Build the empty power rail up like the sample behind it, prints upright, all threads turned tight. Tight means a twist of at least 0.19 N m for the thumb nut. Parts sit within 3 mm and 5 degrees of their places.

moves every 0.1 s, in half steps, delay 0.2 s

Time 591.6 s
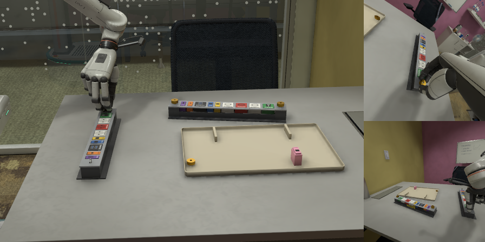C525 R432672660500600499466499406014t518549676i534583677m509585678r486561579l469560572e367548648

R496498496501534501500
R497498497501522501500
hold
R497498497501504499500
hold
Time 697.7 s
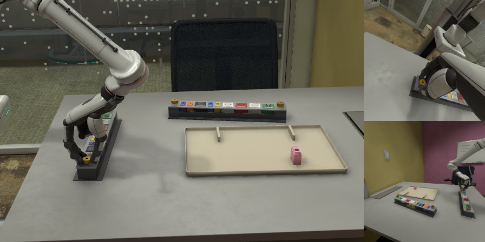C525 R428671563499600499406500534015t522548676i534585677m508584677r485561579l469559572e379554594

R496498498503558497500t500499500i500501500m500501500r500499500
R497498500503530497500t500499500i500502500m500502500
R497500500501506499500t500499500i500502500m500502500
R497500500501478499500t500498500i500503500m500502500
R499498501500454497500m500502500r500501500
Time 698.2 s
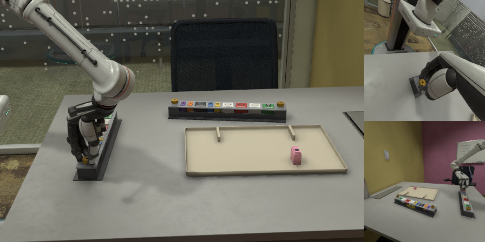C525 R428671563499600500436499577019t521546676i534587677m508585678r485560580l469559572e376555585

R499498501499430499500t501498500
R500498503499412501500t501500500
R500498503499404501500t500499500m500503500r500499502l501498503
R499498501497402500500i500501500r501495505l500498505
R499498501497402500500t500498500r501498508l500497508
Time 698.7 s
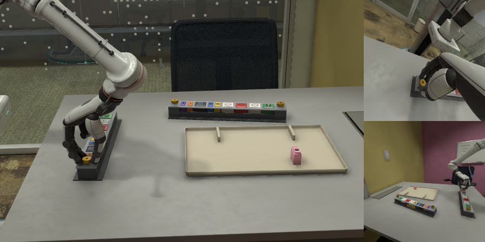C525 R428671563500600501404500529023t522544676i534589677m508588678r486561580l469559572e379555591

R499498501499400501500r500499505l500498507
R499496501499400501500t500499500r499500504l501500504
R499496501497400500500m501501500r499500503l501500502
R500496503497402500500r500500503l501500502
R499496501497402500500r500500503l501500502
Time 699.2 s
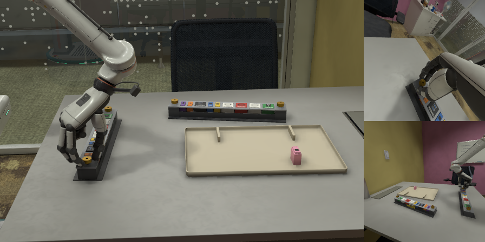C525 R428671563499600501421500439027t522542676i534590677m508590678r486557588l469556581e372546604

R499496501499402499500i500501500r500500503l501500502
R497498503499404499500t500502500i500499500m500498500r500500503
R497498503499408499500t500504500i500497500m500495500
R497496503499416499500
R496496501500432497500t500503500i500497500m500496500
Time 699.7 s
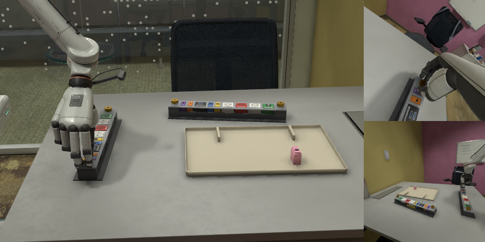C525 R428671563498600500500500400026t522543676i534590677m509590678r486557593l470556584e354534610

R496498501500450497500t499498500i500497500
R499498501500472497500t500503499i499500500r500500499
R499498501499494499500t500508498i499498499m499497498r500500496l500500497
R501498501499518499500t501513497i499496499m499495498l501500496
R501498501500540500500t501511497r500500496
